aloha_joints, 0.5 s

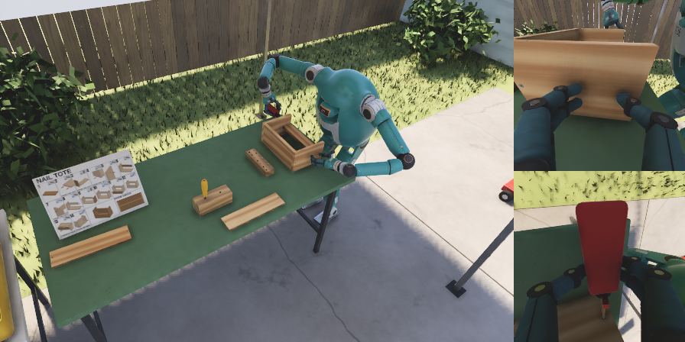R joints 29 87 -13 125 104 -94 -132, 292 -327 72, -33 18 -93, -94 3 34, 35, tips 0 -23 143, 12 29 147, -12 29 148. L joints 12 67 -12 117 136 -52 -1, 349 168 74, 7 -96 -25, -100 -7 -4, 49, tips 0 33 145, 12 -33 146, -12 -33 146. Torso joints 422. Base. Camera 1548 1187 1359, -44 -58 -68, -82 56 5
[0.213, 1.163, -0.217, 2.037, 2.366, -0.902, -0.018, 0.39, 0.000, 0.033, 0.145, 0.012, -0.033, 0.146, -0.012, -0.033, 0.146, 0.512, 1.519, -0.220, 2.178, 1.821, -1.639, -2.304, 0.27, 0.000, -0.023, 0.143, 0.012, 0.029, 0.147, -0.012, 0.029, 0.148, 0.422, 0.000, 0.000, 0.000]

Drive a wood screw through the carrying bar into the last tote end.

[0.215, 1.152, -0.241, 2.075, 2.338, -0.837, 0.009, 0.43, 0.000, 0.039, 0.147, 0.012, -0.034, 0.146, -0.012, -0.033, 0.146, 0.532, 1.499, -0.234, 2.185, 1.840, -1.633, -2.275, 0.16, 0.000, 0.014, 0.123, 0.012, -0.006, 0.133, -0.012, -0.008, 0.132, 0.422, 0.000, 0.000, 0.000]
